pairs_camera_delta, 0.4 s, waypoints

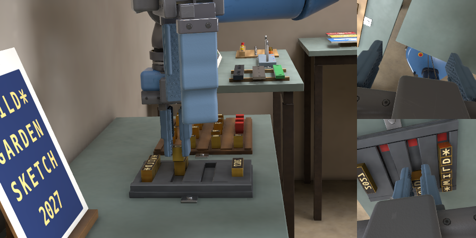R -2 44 915, 5 97 22, -99 2 13, 16. L 10 -20 529, 5 97 22, -14 -21 97, 94. Base. Camera 1125, -5 -97 -22

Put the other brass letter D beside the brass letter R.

R: position x=+2 y=+23 z=+6 rotation rx=-0.5 ry=+0.0 rz=-0.1 grip=-16 | L: position x=+0 y=+0 z=+0 | base forward=+0 left=+0 turn_left=+0.0
